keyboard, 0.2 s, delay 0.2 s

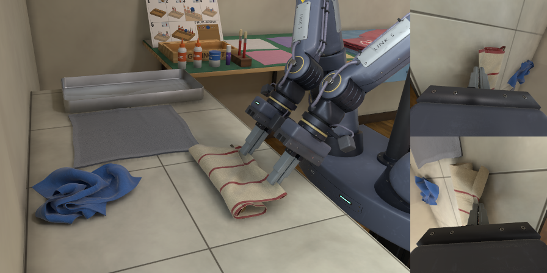R 115 433 807, -53 82 -20, 77 57 29, 2. L 161 433 683, -54 82 -20, -77 -57 -29, 2. Base. Camera 480, 2 44 90, 100 -3 0

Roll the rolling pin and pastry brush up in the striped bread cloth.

R> a1 f2 x2 L> f2 w1 x2
